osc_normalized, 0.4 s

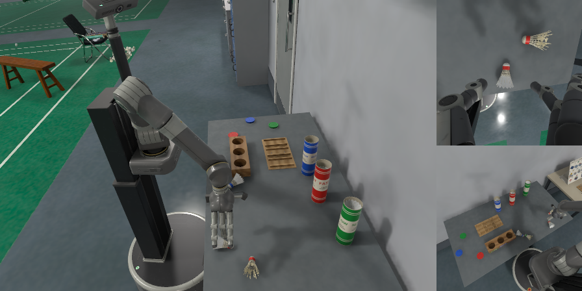R 421 -298 147, 5 -16 -99, 2 -99 16, 91, tips 0 -58 176, 30 122 159, 0 56 178, -30 125 157. Base. Camera 580 -1069 1133, -16 79 -59, 99 12 -9

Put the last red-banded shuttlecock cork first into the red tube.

[-0.301, -0.035, -0.301, -0.075, 0.247, -0.083, -0.20, 0.000, 0.000, 0.000, 0.000, 0.000, 0.000, 0.000, 0.000, 0.000, 0.000, 0.000, 0.000, 0.000, 0.000, 0.000]
